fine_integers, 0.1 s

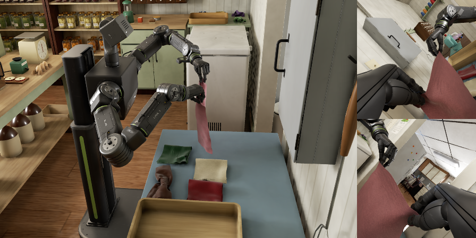R 462 -141 1052, 36 40 -84, 56 63 54, 0, tips 13 34 105, 21 44 106, 5 41 105, -9 36 47, -18 35 43. L 459 83 1053, 25 -48 -84, -39 74 -54, 0, tips 13 -35 106, 22 -41 105, 4 -41 107, -8 -36 47, -18 -35 43. Base. Camera 561 -1469 1675, -13 87 -47, 99 13 -3
46227,-14085,105156,10148,26532,7736,0,1284,3412,10495,2051,4405,10597,465,4145,10546,-856,3592,4670,-1834,3543,4250,45918,8298,105302,-6971,28066,-8202,0,1251,-3549,10567,2150,-4095,10521,385,-4129,10659,-849,-3627,4703,-1829,-3526,4294,0,0,0

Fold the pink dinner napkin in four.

46211,-14097,105178,10138,26542,7742,3,1384,4756,10017,1822,3681,10347,437,3532,10238,-865,3596,4665,-1791,3502,4284,45892,8324,105309,-6962,28080,-8195,37,1375,-5191,10023,1816,-3347,10236,403,-3229,10194,-860,-3617,4673,-1789,-3507,4316,8,0,0
